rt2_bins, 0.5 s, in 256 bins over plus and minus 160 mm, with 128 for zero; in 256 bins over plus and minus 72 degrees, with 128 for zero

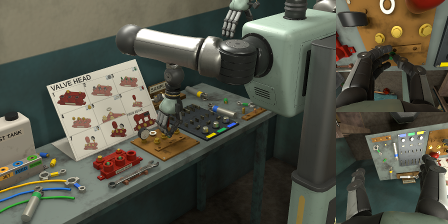R 476 -243 396, 0 0 -100, 0 100 0, 126, tips 0 -75 145, 23 74 147, 0 74 147, -23 74 147. L 479 151 60, 2 12 -99, -17 -98 -12, 7, tips 0 11 144, 23 -9 145, 0 -13 147, -23 -9 145. Base. Camera -693 1105 873, 70 -57 -43, -64 -77 -3

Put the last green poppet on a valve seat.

0 128 129 128 128 128 128 0 128 128 128 128 128 128 128 128 128 128 128 128 127 220 142 128 128 128 255 128 128 128 128 128 128 128 128 128 128 128 128 128 128 128
